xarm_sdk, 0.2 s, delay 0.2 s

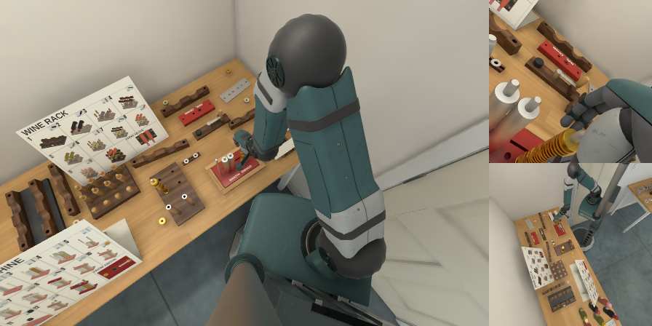R 335 307 145, 1 0 -100, 69 73 1, 38, tips 15 20 124, 24 73 125, 7 73 125. Base. Head 18 69. Camera -7 190 924, 34 11 -93, 31 -95 0
arm.set_servo_cartesian([334.6, 307.5, 144.9, 179.6, 0.4, 136.8])
arm.set_gripper_position(335)
arm.move_thumb(14.9, 20.3, 124.4)
arm.move_index(23.8, 72.9, 125.1)
arm.move_middle(6.6, 73.4, 125.3)
base.move(0.0, 0.0, 0.0)
head.move(17.9, 68.8)

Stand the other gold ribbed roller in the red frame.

arm.set_servo_cartesian([335.1, 307.0, 181.4, 179.6, 0.5, 136.7])
arm.move_thumb(15.1, 20.4, 124.4)
arm.move_index(23.7, 73.0, 125.0)
arm.move_middle(6.7, 73.3, 125.3)
head.move(17.8, 68.7)
